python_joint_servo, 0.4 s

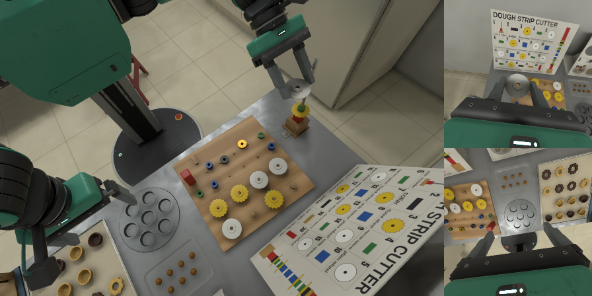R joints 106 27 -88 89 -76 99 -116, 603 -92 1047, 0 0 -100, 0 -100 0, 110. L joints 98 74 -80 121 66 -70 -132, 612 370 1061, 74 -3 -67, -4 -100 0, 52. Torso joints 531. Camera 816 95 1457, -42 15 -90, 57 81 -13
right.servo_j([1.852, 0.466, -1.539, 1.559, -1.320, 1.730, -2.024])
right.gripper.move(0.110)
left.servo_j([1.704, 1.289, -1.400, 2.104, 1.147, -1.214, -2.302])
left.gripper.move(0.052)
torso.move(0.531)

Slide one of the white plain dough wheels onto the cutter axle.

right.servo_j([1.852, 0.466, -1.539, 1.557, -1.321, 1.730, -2.026])
left.servo_j([1.742, 1.435, -1.322, 2.068, 1.310, -1.235, -2.509])
left.gripper.move(0.043)
